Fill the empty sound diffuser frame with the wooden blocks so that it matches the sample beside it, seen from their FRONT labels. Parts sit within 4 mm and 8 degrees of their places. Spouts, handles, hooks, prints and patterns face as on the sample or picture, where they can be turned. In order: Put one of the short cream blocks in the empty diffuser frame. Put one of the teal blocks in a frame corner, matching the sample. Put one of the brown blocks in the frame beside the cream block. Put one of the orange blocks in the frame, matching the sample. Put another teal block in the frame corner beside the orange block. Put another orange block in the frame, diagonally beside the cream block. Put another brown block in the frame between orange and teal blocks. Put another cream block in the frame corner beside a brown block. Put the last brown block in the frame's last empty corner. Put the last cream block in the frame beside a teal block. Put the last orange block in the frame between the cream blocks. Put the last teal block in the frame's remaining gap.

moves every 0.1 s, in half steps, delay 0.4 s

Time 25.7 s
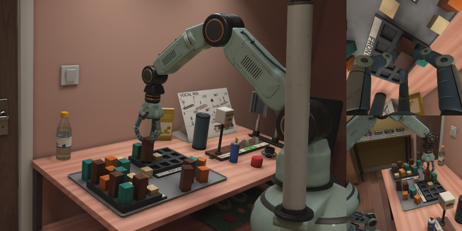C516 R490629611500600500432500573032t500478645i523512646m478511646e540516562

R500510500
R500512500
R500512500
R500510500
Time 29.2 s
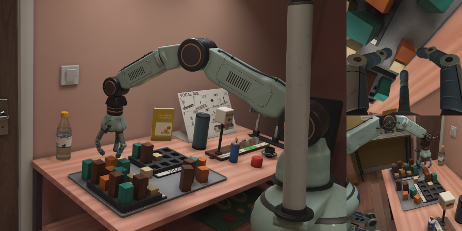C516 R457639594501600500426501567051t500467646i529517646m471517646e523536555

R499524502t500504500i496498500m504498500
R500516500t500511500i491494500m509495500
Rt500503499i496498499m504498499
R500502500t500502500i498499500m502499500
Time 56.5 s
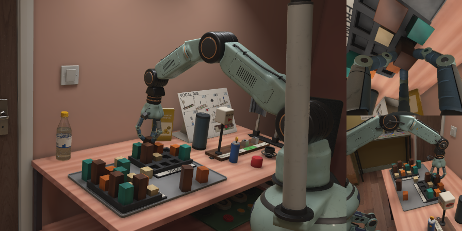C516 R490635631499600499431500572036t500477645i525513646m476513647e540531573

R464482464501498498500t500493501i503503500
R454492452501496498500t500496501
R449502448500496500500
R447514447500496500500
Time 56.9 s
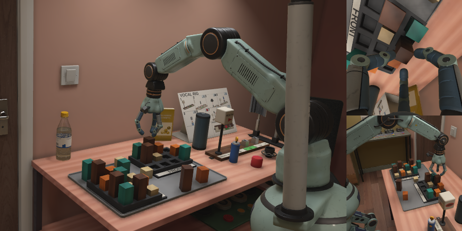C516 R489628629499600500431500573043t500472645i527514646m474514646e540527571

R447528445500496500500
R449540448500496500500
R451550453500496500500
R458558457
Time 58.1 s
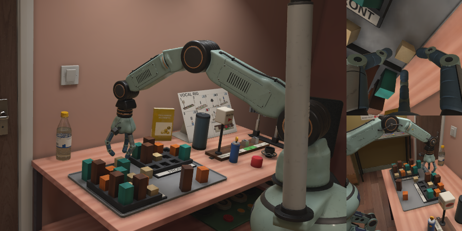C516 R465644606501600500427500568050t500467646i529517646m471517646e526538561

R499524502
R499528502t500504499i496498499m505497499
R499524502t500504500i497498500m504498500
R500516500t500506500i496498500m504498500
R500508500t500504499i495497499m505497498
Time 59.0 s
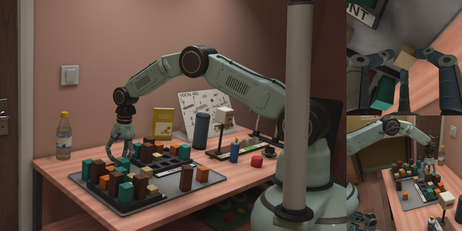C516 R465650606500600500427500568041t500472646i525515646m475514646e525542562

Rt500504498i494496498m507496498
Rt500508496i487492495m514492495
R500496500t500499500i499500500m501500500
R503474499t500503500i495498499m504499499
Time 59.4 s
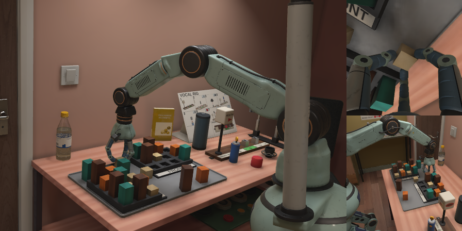C516 R465650606500600500427500568039t500476647i526515647m475514647e525542562

R507450498t500509498i489495496m511495496
R520432499t500513495i483492493m516492493
R533424497498502499500t500511495i484492493
R551420495498504499500
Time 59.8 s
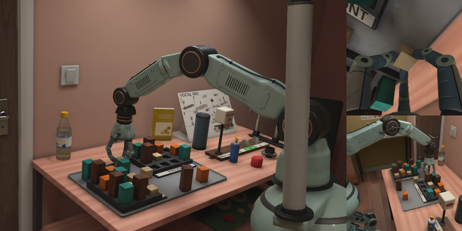C516 R465650606500600500427500568035t500477646i524513646m477512646e525542562

R564424493501504498500
R575434493501504498500
R580450490498504499500
R577474492498504499500
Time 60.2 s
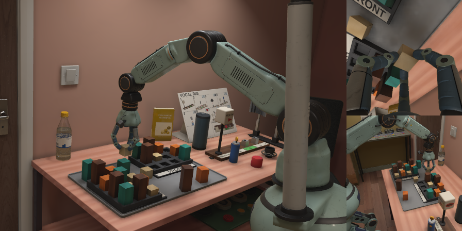C516 R471634605500600500428500569032t500480645i523513646m478512646e529530561

R570498493499504497500
R555528494
R542552496500502500500
R524568498500502500500
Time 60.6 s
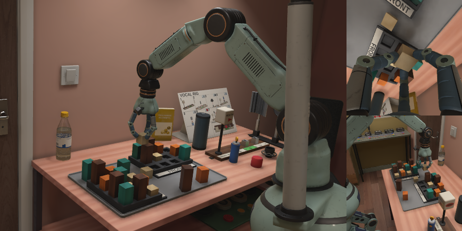C516 R489621603500600500430500571032t500480645i523513646m478512646e542509556

R509572499
R503566499
R500550500
R500526500
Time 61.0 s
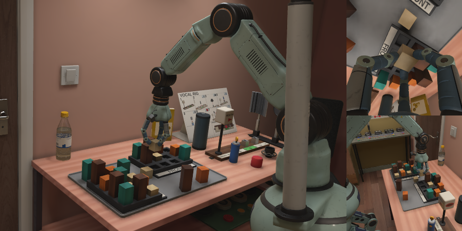C516 R498629602500600500431500572032t500480645i523513646m478512646e545508557

hold
hold
hold
hold
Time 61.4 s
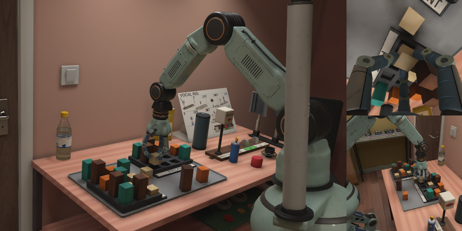C516 R499642602500600499431501573032t500480645i523513646m478512646e540516561

R500502500
R503506499
R503510497502498501500
R501512498
R500512500t500509496i484492493m516492493
R500512500
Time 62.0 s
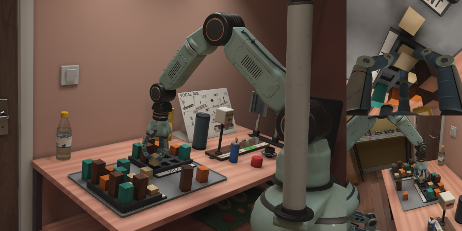C516 R499642602500600500431500573032t500480645i523513646m478512646e540515561

R500512500
R500512500
R500512500
R500510500
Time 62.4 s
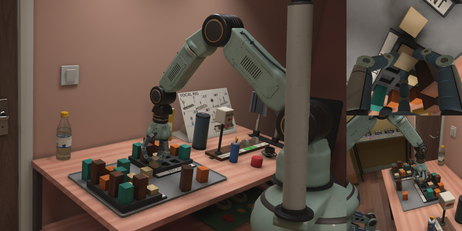C516 R499645602500600500431500572032t500480645i523513646m478512646e540516562

R500510500
R500508500
hold
hold
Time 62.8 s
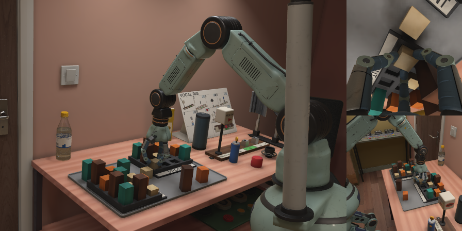C516 R499647602500600500431500572032t500480645i523513646m478512646e539518562

R500498500t500508497i485494494m515493494
Rt500504499i493497498m507497498
R500498500t500499500i501500500m499500500
R500492500t500498500i502501500m498501500
R500474500t500496500i504502500m496502500
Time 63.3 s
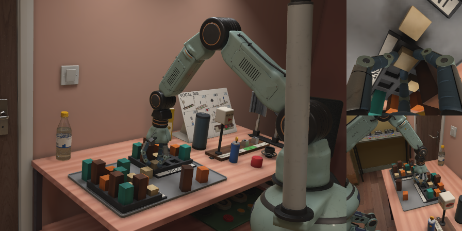C516 R499649602500600500431500572032t500480645i523513646m478512646e539519563

R503454499i501501500m500501500
R511446487500506500500t500493500i504502500m497502500
R524452475500512500500t500491500i502502500m497502500
R539454457500520500500i502502500m497502500
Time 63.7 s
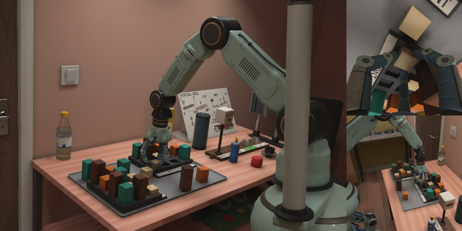C516 R499648602500600500431500572036t500478646i525514646m476513647e539519563

R552456442498526499500i501501500m498502500
R560462434498528499500
R562470433498530499500t500499501
R560478434498530499500
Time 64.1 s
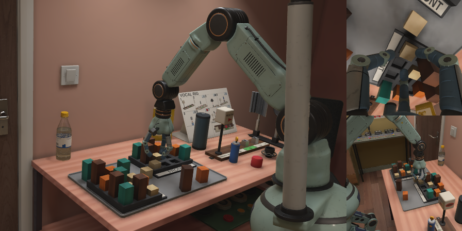C516 R502638599500600501434499575045t500471646i528516646m473515647e543510558

R560484434499528497500
R556492439499526497500
R548502449498524499500
R530512468498516499500
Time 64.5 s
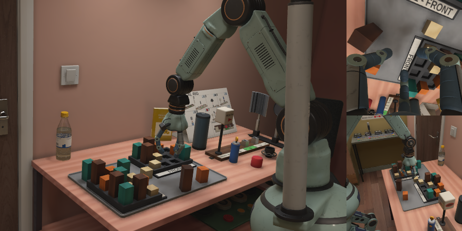C516 R514629585499600501451499587050t500467646i529517646m471517647e552497549

R514520486
R504516495
hold
hold
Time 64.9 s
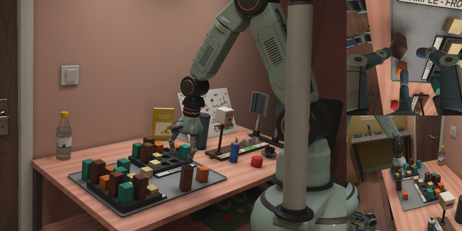C516 R526627572500600500470500595051t500466647i529517646m471517647e559490542

hold
R500512500
R501526498t500501500
R501530498t500505499i495497499m505497499
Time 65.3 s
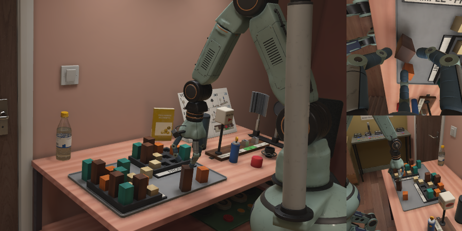C516 R528630570500600500472500596051t500466647i529517646m471517647e558491543

R500524500t500505500i496498500m504497500
R500514500t500503500i498499500m502499500
R500506500t500505498i495497498m506497498
R500502500t500505500i497498500m504498500
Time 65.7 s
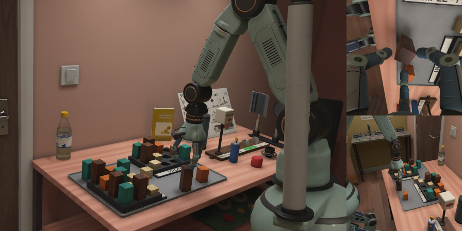C516 R528633570501600500472500596051t500467647i529517646m471517647e556493544

R500502500i497498501
Rt500503501i502501501m498501501
R500502500t500501499i498499499m503499499
Rt500505497i491495496m509495496
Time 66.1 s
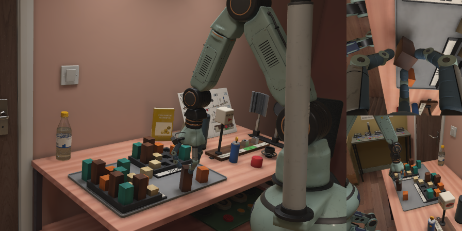C516 R528636570500600500472500596041t500472646i525515646m475514646e554495546

Rt500510495i485492493m516491493
R500496500t500510496i484492493m516491493
R499476502
R500456506500502500500m515493494
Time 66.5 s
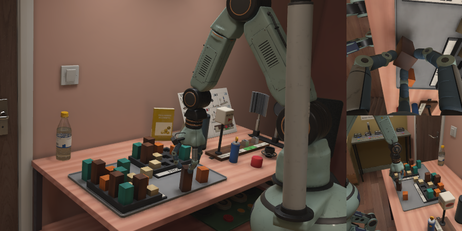C516 R528637570500600500472500596037t500477646i525514646m476514646e554495546

R494452521500508500500i485493494
R490456539500516500500
R485462559500524500500
R481466576500530500500
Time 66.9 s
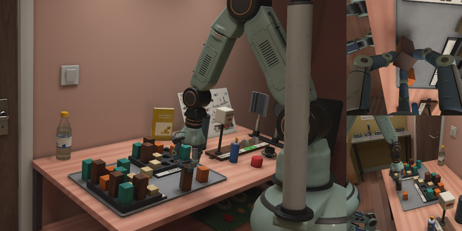C516 R528635570501600500472500596032t500478645i523512645m478512645e555494545

R480470586500534500500
R478472590500536500500
R478476592500536500500
R477478594500538500500
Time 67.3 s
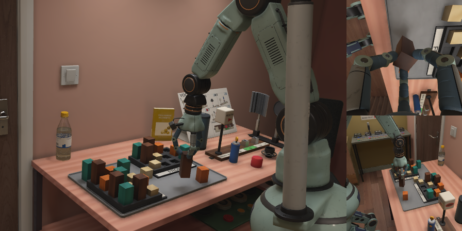C516 R526625578500600500483500599032t500478645i523512645m478512646e560490544

R477480594500538500500
R478482592503536499500
R478486592503536499500
R477490594502538501500
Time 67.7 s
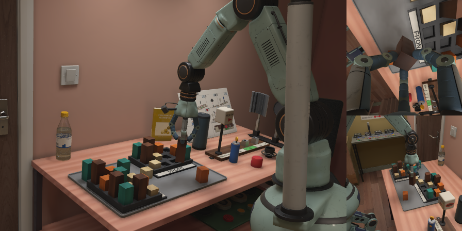C516 R521619597500600499509501600032t500478645i523512645m478512646e559494551

R478496590500536500500
R478502592500536500500
R478510586502534501500i485494494m516494493
R480516580502532501500
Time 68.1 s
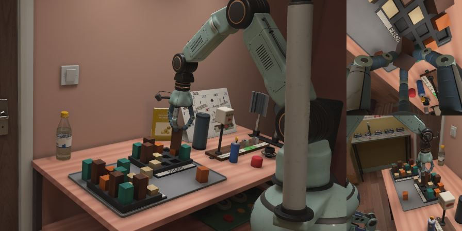C516 R516615618501600499537500593032t500478645i523512645m478512646e556502560

R483526564502526501500
R488534547502518501500
R492540527502510501500
R498542512
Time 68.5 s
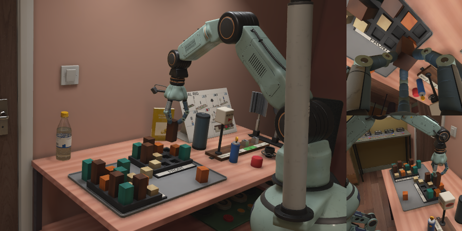C516 R512615638501600499561500579032t500478645i523512645m478512646e552515572

R499538504
R500528500
R500514500
hold
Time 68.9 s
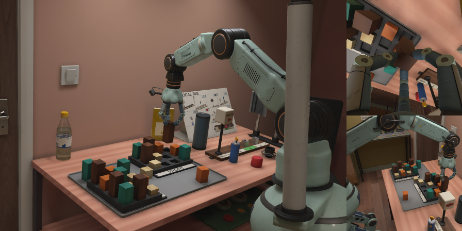C516 R509622648501600499572500569032t500479645i523512645m478512646e550528580

hold
R500500500
R500504500
R500510500
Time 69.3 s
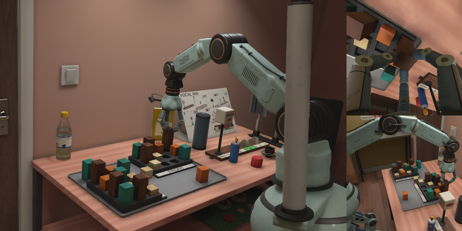C516 R509629649501600499572500569032t500479645i523512645m478512646e549531581

R500512500501502498500
R500510500i484495494m516493493
R500510500
R500510500
R500512500
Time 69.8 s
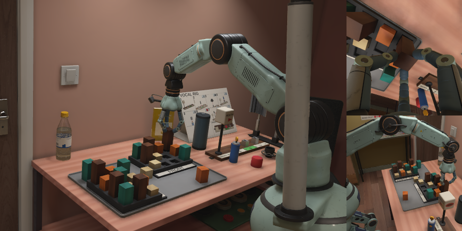C516 R509630649501600499572500569032t500479645i523512645m478512646e549532581

R500512500
R501510498
R501510498
R500508500
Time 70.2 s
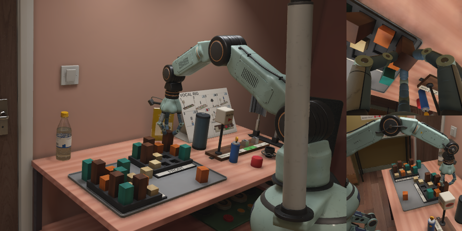C516 R509632649502600500573499569032t500479645i523512645m478512646e549533582

hold
hold
Rt500506497i487495495m513495494
Rt500502499i495498498m505498498
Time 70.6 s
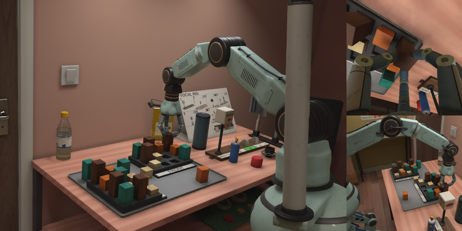C516 R509635649502600500573499569032t500479645i523513646m478512646e548534582

R500498500t500499500i501500500m499500500
R500494500t500497500i503502500m498501500
R500478500t500496500i503502500m497502500
R501462498t500499500i500501500m500501500
R497460484t500494500i503502500m497502500
R491468467t500493501m497502500
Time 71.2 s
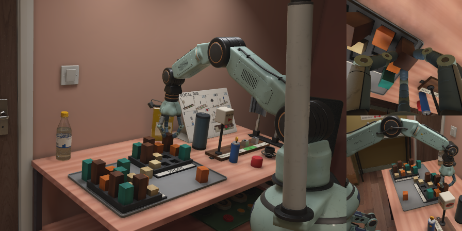C516 R509635649502600500573499569035t500477645i525513646m476513646e548535582

R482474443i503502501m496502501
R475478421500502500500t500496501
R472482411m498501501
R474488412499502502500m499501500
